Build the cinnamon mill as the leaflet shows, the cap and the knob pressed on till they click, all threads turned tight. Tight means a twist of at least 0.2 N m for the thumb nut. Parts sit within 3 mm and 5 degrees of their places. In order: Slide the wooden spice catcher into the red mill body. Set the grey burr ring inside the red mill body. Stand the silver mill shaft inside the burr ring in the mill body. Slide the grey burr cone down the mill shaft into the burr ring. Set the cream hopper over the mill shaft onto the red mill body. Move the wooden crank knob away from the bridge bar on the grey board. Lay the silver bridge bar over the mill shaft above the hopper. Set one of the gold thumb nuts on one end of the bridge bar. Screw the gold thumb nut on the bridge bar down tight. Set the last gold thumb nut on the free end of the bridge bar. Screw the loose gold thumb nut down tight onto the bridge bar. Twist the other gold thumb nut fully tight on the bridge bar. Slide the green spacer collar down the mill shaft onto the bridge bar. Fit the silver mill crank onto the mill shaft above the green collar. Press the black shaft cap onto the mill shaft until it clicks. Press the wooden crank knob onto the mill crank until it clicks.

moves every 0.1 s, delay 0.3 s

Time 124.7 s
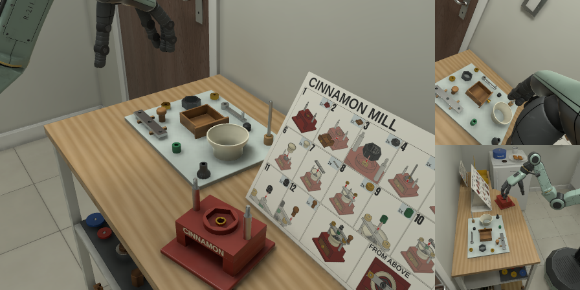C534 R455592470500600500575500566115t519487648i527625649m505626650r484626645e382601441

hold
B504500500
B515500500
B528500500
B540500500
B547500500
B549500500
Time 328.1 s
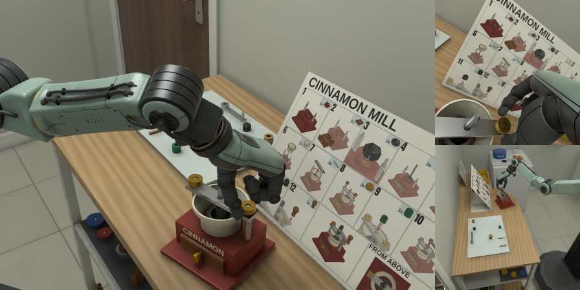C534 R511632402499600500594501535011t508536649i533580651m508554585r486551574e407591421

Rt509506500i495492498
Rt510506499i495493497
R500501500t511506498i494493497
Rt512506498i493493497
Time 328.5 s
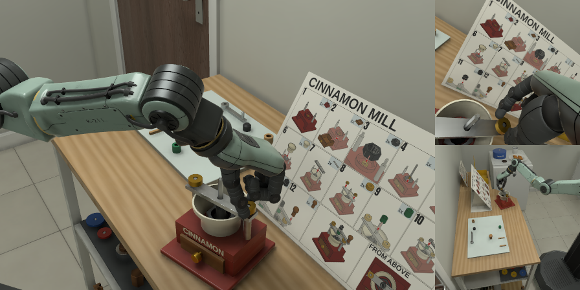C534 R511632402500600500594501535000t505545649i536572650m508554585r486551574e407591421

Rt513507497i493492496
Rt513509497i493491497
Rt512510497i494490497
Rt510511496i496489497
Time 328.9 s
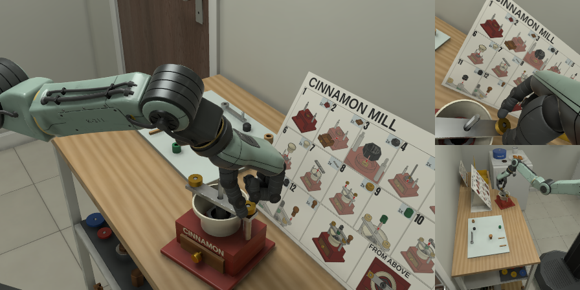C534 R511632402500600500594501535004t508542649i531575651m508554585r486551574e407591421

Rt508512496
Rt503498500i499502500
Rt501495500i499505500
Rt500496500
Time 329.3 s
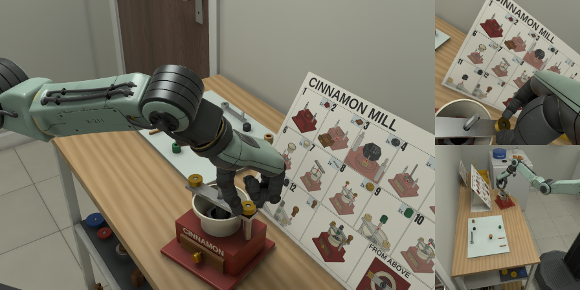C534 R511632402500600500594501535008t519539649i522579650m508554585r486551574e407591421

Rt493498500i506502500
Rt485503500i513497500
Rt482507500i516493500
Rt488509499i512491499
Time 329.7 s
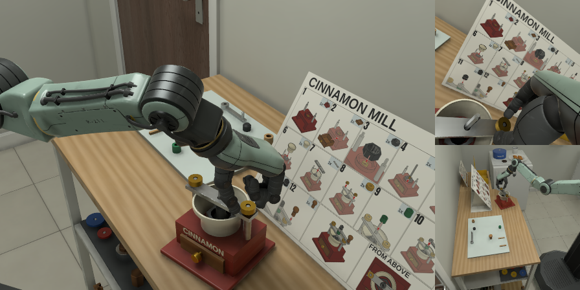C534 R510632402499600500594501535014t522535649i520583650m508554585r486551574e407591421

Rt497509499i503491499
Rt505511499i496490498
Rt509511499i494489497
Rt510507500i495493498
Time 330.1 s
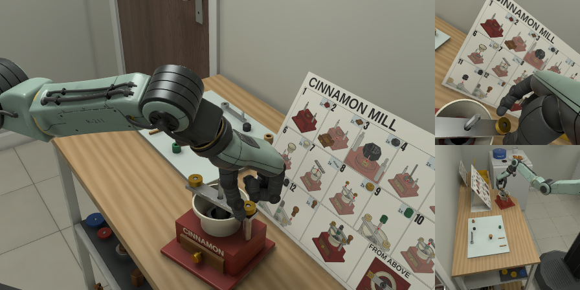C534 R511632402499600500594501535005t503540649i538576650m508554585r486551574e407591421

hold
Rt511506499i495493498
Rt511506498i494493497
Rt512507497i492493497
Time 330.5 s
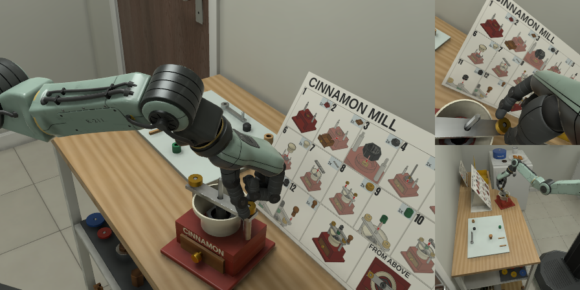C534 R510632402499600500594501535000t505545648i535572650m508554585r486551574e407591421

Rt513508497i493492497
Rt512509497i493491497
Rt511511496i495490497
Rt509512496
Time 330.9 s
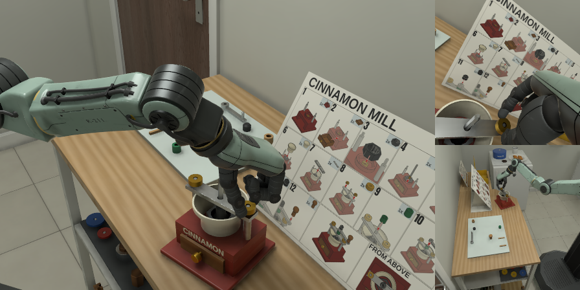C534 R511632402499600500594501535004t510541649i530576650m508554585r486551574e407591421

Rt504499500i498501500
Rt503496500i499504500
Rt501496500i499504500
Rt496497499i503503499
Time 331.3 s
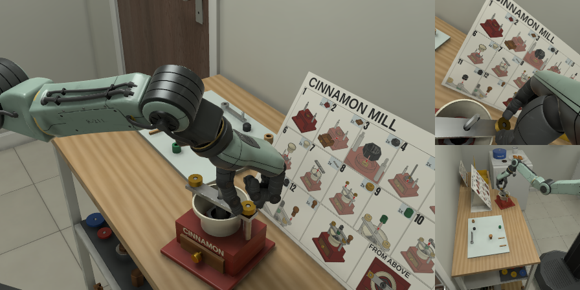C534 R511632402500600500594501535008t520538649i521578650m508554584r486551574e407591421

R500500500t488501500i510499500
Rt483506500i515495500
Rt484509500i514492500
Rt493509499i507492499
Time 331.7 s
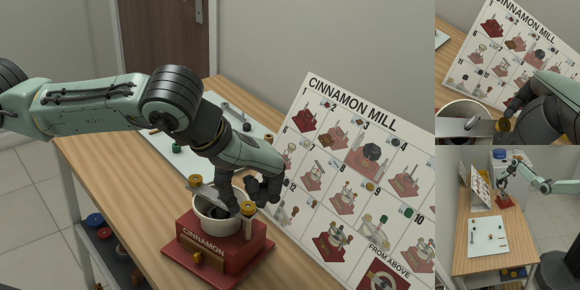C534 R510632402499600500594501535014t522535649i520582650m508554585r486551574e407591421

Rt503510499i499490498
Rt508511499i494489498
Rt510507500
Ri495493498
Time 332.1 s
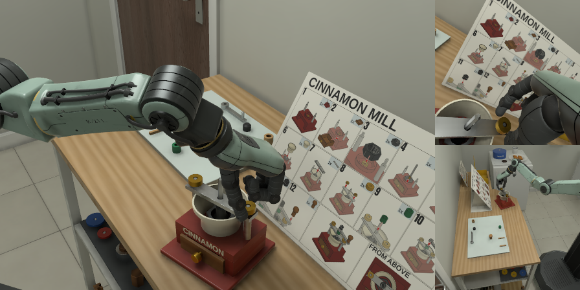C534 R510632402499600500594501535003t502542648i538575650m508554585r486551574e407591421

Rt510506499i495493497
Rt511506498i494493497
Rt512507497i494493497
Rt512508497i493492497
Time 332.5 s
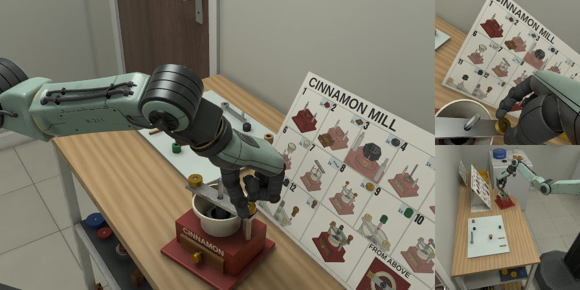C534 R511632402500600500594501535000t506545649i535572650m508554585r486551574e407591421

Rt512509497i493491497
Rt512510497i494490497
Rt510511496i496489497
Rt505500499i497500499
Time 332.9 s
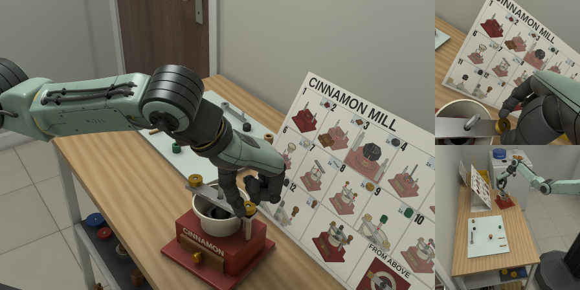C534 R511632402500600500594501535005t512541649i529577650m508554585r486551574e407591421

Rt503498500i498503500
Rt502496500i499504500
Rt499497500i501503500
Rt492499500i508501500
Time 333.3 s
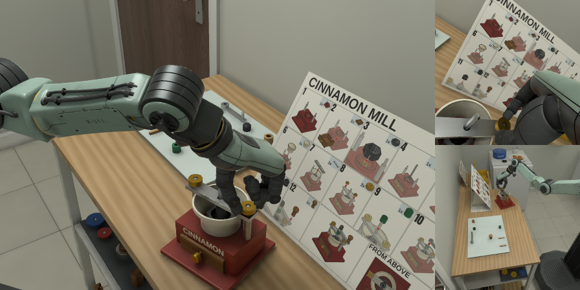C534 R511632402500600500594501535009t520538649i521579650m508554585r486551574e407591421

Rt484504500i514497500
Rt483508500i516492500
Rt489509499i510491499
Rt499509499i502491499
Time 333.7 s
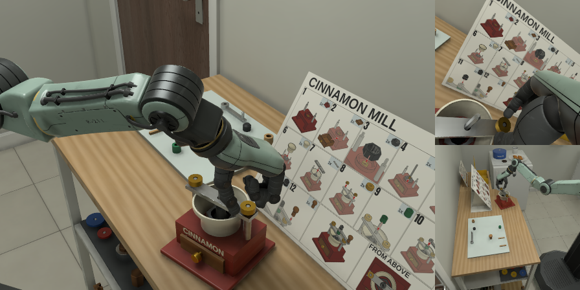C534 R510632402499600500594501535015t521534649i521583650m508554585r486551574e407591421

Rt506511499i495490498
Rt509511499i493489497
Rt510506500i495493498
hold
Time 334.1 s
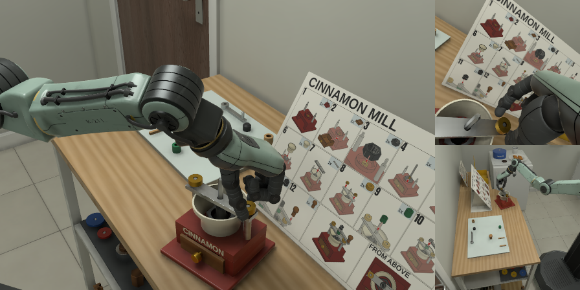C534 R510632402499600500594501535000t503544648i538573650m508554585r486551574e407591421

Rt511505498i495494497
Rt512506498i494493497
Rt512506497i492493497
Rt513508497i492492497
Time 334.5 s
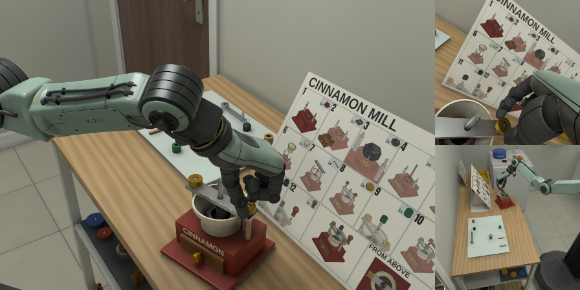C534 R511632402500600499594501535000t506545649i535572650m508554585r486551574e407591421

Rt513509497i493491497
Rt513510497i495490497
Rt512511497
Rt507509498i499491498
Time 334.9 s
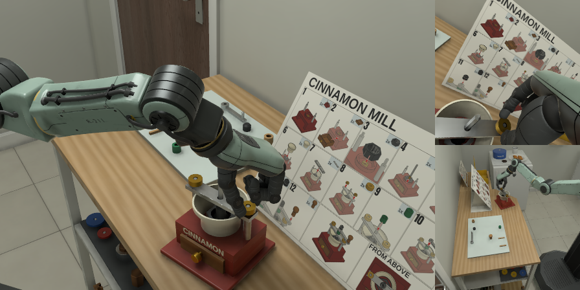C534 R511632402499600500594501535006t511540648i527577650m508554585r486551574e407591421

Rt506502499i499498499
Rt506496500i499504500
Rt505495500i498504500
Ri499503500
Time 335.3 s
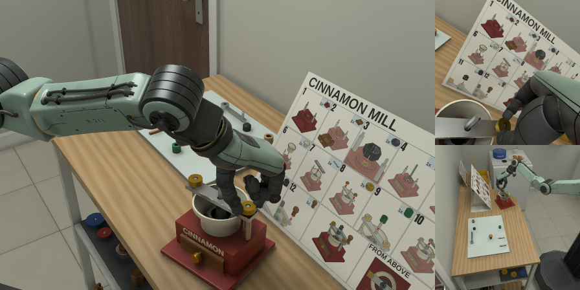C534 R511632402499600500593501536008t517539648i521578650m508554585r486551574e407591421

Rt499498500
Ri501501500
Rt501500500i500499500
Rt500499500m500500502r500499501
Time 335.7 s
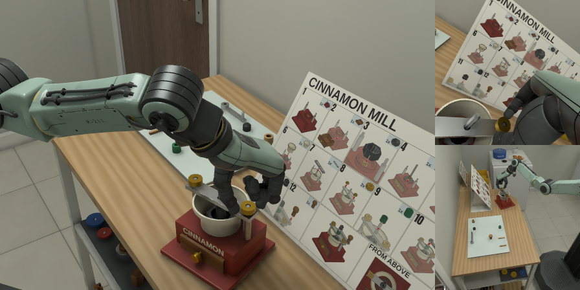C534 R510632402499600500594501535014t522534648i520582650m508554585r486551574e407591421

Rt498498501i499498500m500500503r500498505
hold
Rt499496500i500501499m500500502
Rm500500502
Rt500498500i500502500m500499502
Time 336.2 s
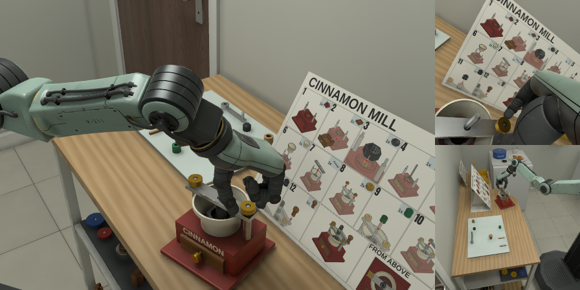C534 R511632402499600500594501535017t520532649i520582650m508553587r486549578e407591421

hold
R500497500
R500491500
R500483500
R500475500
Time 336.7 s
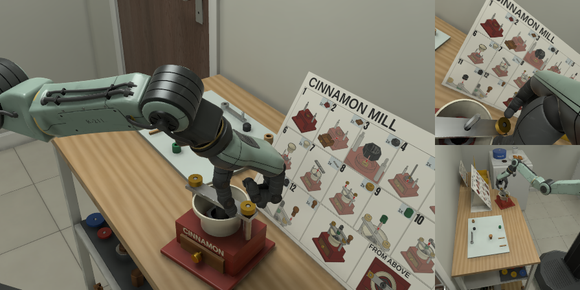C534 R511632402499600500594501535020t520529649i520584650m508553589r486549579e407591421

R499472500
R499476500
R500484500
hold
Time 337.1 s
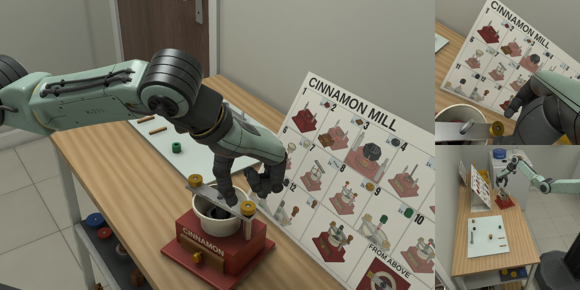C534 R511627402500600499594501535020t520529649i520584650m508553589r486549579e408589420

R500499501
hold
hold
Ri500501500
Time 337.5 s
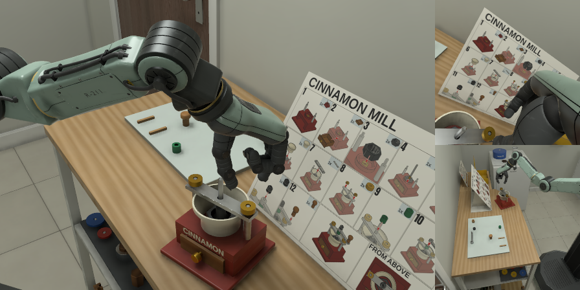C534 R510618402500600499594501535020t520529649i520584650m508553589r486549579e409586420

Rt499494501i500508502m499500507
Rt499480502i502519502m498507529
Rt500468500i505529500m498536552
Rt501467497i509530497m498564548
Rt501478497i507518498m501556526
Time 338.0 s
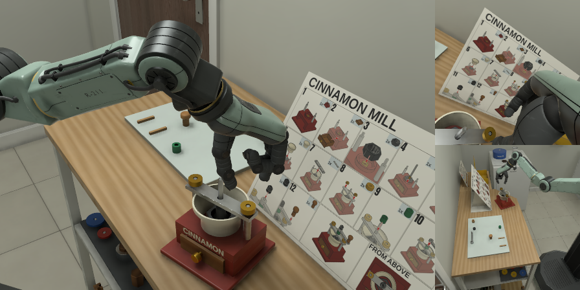C534 R510618402499600500594501535027t519525650i520590652m508552595r486549579e409586420

Ri505510498m505538505
hold
hold
hold
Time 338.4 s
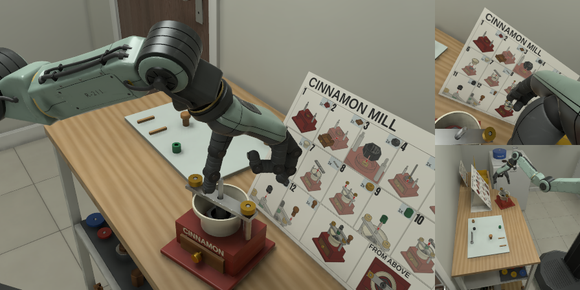C534 R510618402499600500594501535111t520489648i529623650m506615650r486549579e409586420

R501502500500502500500t500506501i501501499m500498500
R502505501501504499500t500509501i500497499m500494500
R502514501t499511501i500495500m500491501
R501523500500501500500t499510500i500492499m500490500
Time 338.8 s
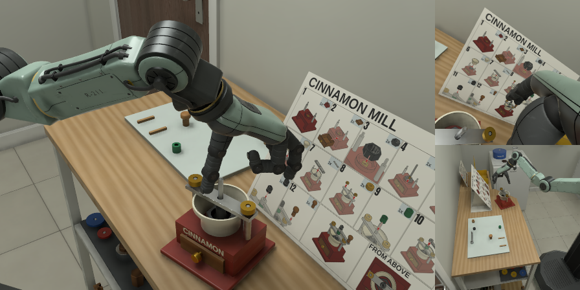C534 R511618402500600500594501535115t520487647i530622650m509626649r486549579e409586420

R500526500t500510500i500491499m500490500
R500523500t500511500i500490500m500490500
R499518501t500511500i500490500m500490500
R499512500t500511500i500490500m500489500
